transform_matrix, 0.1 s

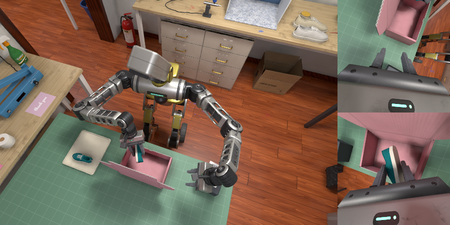R 453 -12 988, 41 30 -86, 36 -92 -15, 39. L 528 258 1042, 3 -56 -83, -100 -6 0, 44. Base. Camera 684 198 1917, -46 -10 -88, -22 98 0
right matrix: 0.840 0.357 0.408 0.453 0.244 -0.921 0.302 -0.012 0.484 -0.154 -0.861 0.988; gripper: 0.039
left matrix: 0.051 -0.998 0.030 0.528 -0.826 -0.059 -0.560 0.258 0.561 0.003 -0.828 1.042; gripper: 0.044
base: 0.000 0.000 0.000

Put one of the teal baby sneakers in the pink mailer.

right matrix: 0.879 0.213 0.426 0.474 0.137 -0.970 0.202 0.016 0.456 -0.119 -0.882 0.979; gripper: 0.030
left matrix: 0.049 -0.998 0.032 0.567 -0.852 -0.059 -0.521 0.250 0.522 -0.002 -0.853 1.025
